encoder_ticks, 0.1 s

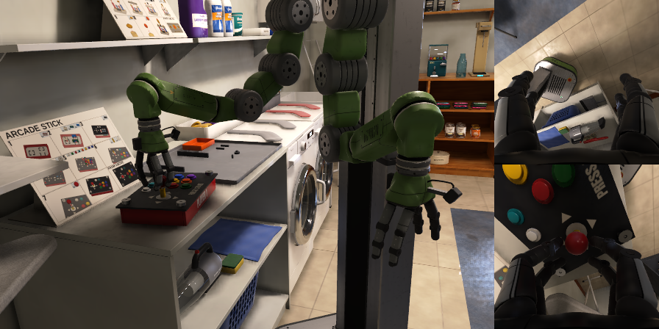R joints -18 15 29 66 124 143 22, 542 -46 107, 0 0 -100, -50 87 0, 38, tips 18 -27 147, 18 27 147, -18 26 147, -18 -27 146. L joints 89 -21 13 125 106 164 -141, 86 440 75, 0 0 -100, 92 39 0, 126, tips 18 74 147, 18 -74 147, -18 -74 147, -18 74 147. Torso joints 817. Base. Camera 568 1068 477, -24 -93 -29, -96 27 -5
1844,2217,2381,2804,3458,3677,2296,38,18,-27,147,18,27,147,-18,26,147,-18,-27,146,3061,1812,2201,3474,3251,3914,448,126,18,74,147,18,-74,147,-18,-74,147,-18,74,147,817,0,0,2048

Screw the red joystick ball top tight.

1831,2186,2434,2777,3466,3660,2013,38,18,-27,147,18,26,147,-18,27,147,-18,-27,146,3060,1813,2201,3474,3251,3914,448,126,18,74,147,18,-74,147,-18,-74,147,-18,74,147,817,0,0,2048
